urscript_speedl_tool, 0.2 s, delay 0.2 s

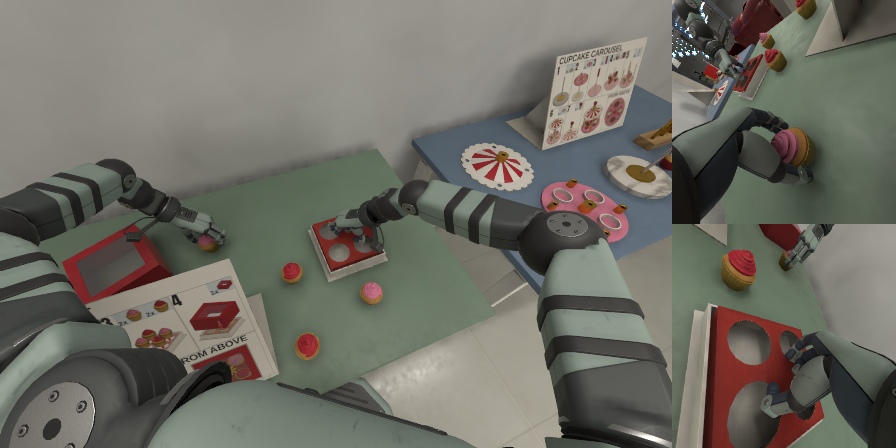R 29 619 386, 0 100 -1, -92 0 40, 25, tips 13 13 91, 14 65 91, 5 37 56, -9 35 50. L -350 622 379, 0 100 0, -100 0 3, 63, tips 13 -2 105, 19 -77 106, 5 -77 105, -8 -34 56. Base. Head 14 55. Camera 656, 0 82 57, 100 0 0

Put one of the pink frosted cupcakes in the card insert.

speedl(in_tool([-0.001, -0.004, 0.030, 0.00, 0.00, 0.00]), a=5) # right
rq_move(223) # right
set_thumb([0.000, 0.000, 0.000]) # right
set_index([0.000, 0.000, 0.000]) # right
set_middle([0.000, 0.000, 0.000]) # right
set_ring([0.000, 0.000, 0.000]) # right
speedl(in_tool([0.000, 0.000, 0.000, 0.00, 0.00, 0.00]), a=5) # left
rq_move(57) # left
set_thumb([0.000, 0.000, 0.000]) # left
set_index([0.000, 0.000, 0.000]) # left
set_middle([0.000, 0.000, 0.000]) # left
set_ring([0.000, 0.000, 0.000]) # left
set_base([0.000, 0.000, 0.00])
set_head([0.00, 0.00])
